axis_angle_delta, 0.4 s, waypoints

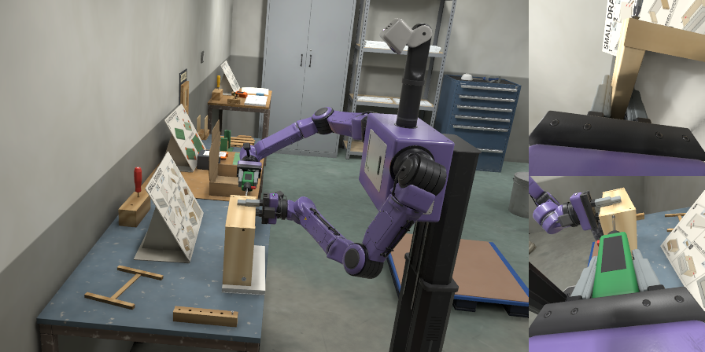R 506 -328 207, 5 97 -24, 100 -5 1, 46. L 532 -89 210, 100 -4 0, 0 0 -100, 19. Base. Camera 564 1488 878, -6 -94 -33, -100 4 7

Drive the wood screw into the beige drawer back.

right position: 0.0 1.2 0.2; rotation: 0.24 0.38 0.89 1.4; gripper: 3.6
left position: -0.3 -0.5 0.0; rotation: 0.16 -0.45 -0.88 0.9; gripper: 0.0
base: 0.0 0.0 0.0
